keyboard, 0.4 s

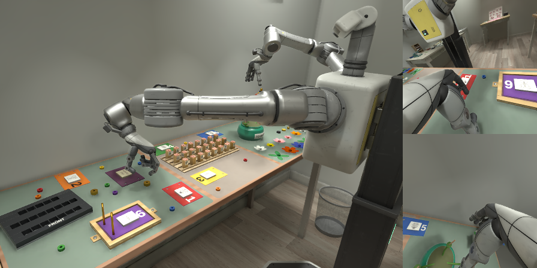R 290 252 1465, 0 100 0, -31 -1 95, 104, tips 9 -10 133, 25 112 135, 7 113 135, -11 113 131. L -190 495 856, -2 96 -27, -99 0 10, 30, tips 14 -19 122, 17 -83 124, 7 -47 80, -11 -43 71. Base. Camera 569, 2 36 93, 100 -5 0

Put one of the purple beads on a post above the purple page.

L> d6 f15 w78 i1 q16 x1
